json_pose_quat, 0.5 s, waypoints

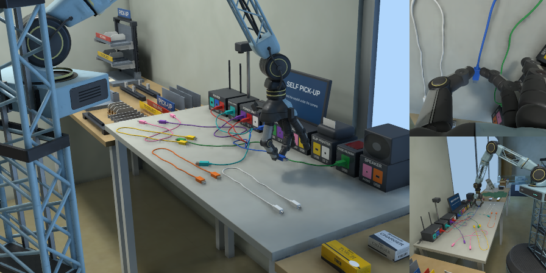R 555 -459 67, -1 -6 -100, 96 -26 1, 10, tips 0 -19 175, 30 100 174, 0 14 178, -30 101 174. Base. Camera -932 -1194 705, 78 53 -33, 55 -83 -4
{"arm": {"position": [0.555, -0.459, 0.067], "rotation": [0.022, 0.794, 0.607, -0.024], "gripper": 0.010, "thumb": [0.000, -0.019, 0.175], "index": [0.030, 0.100, 0.174], "middle": [0.000, 0.014, 0.178], "ring": [-0.030, 0.101, 0.174]}, "base": [0.000, 0.000, 0.000]}

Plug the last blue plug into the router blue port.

{"arm": {"position": [0.551, -0.457, 0.079], "rotation": [0.020, 0.794, 0.607, -0.025], "gripper": 0.000, "thumb": [0.000, -0.002, 0.168], "index": [0.030, 0.095, 0.176], "middle": [0.000, -0.014, 0.164], "ring": [-0.030, 0.094, 0.176]}}
